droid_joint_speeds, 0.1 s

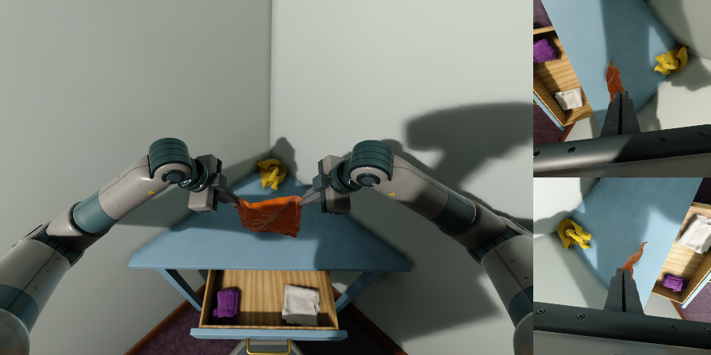R joints 44 38 -51 133 -125 93 -19, 512 -108 1062, 30 34 -89, -95 2 -31, 2. L joints 42 34 -47 131 -126 96 -23, 515 92 1059, 28 -35 -89, 95 -2 30, 2. Torso joints 874. Base. Head 0 49. Camera 134 0 1596, 66 0 -75, 0 -100 0

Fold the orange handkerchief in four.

[0.00, 0.00, 0.00, 0.00, 0.00, 0.00, 0.00, 1.00, 0.00, 0.00, 0.00, 0.00, 0.00, 0.00, 0.00, 0.98, 0.000, 0.000, 0.000, 0.00, 0.00, 0.00]
